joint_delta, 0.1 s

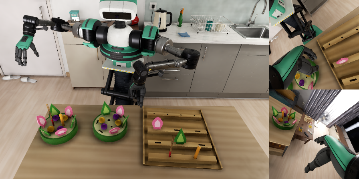R joints 101 107 -71 121 -88 75 -165, 392 -438 1092, 0 0 -100, 100 0 0, 96, tips 15 -12 123, 21 106 124, 4 106 125, -13 107 122, -28 104 102. L joints 96 60 -84 107 101 -99 -111, 450 249 973, 42 15 -90, 84 31 45, 22, tips 15 -28 125, 23 -65 125, 7 -65 125, -10 -40 66, -22 -39 59. Torso joints 243. Base. Camera 1191 392 1630, -78 -19 -60, -26 96 3

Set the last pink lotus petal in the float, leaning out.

R499500499500499499500500 L483580492496464502363499t500500500i500500500m500500500r500500500l500500500 B500500500
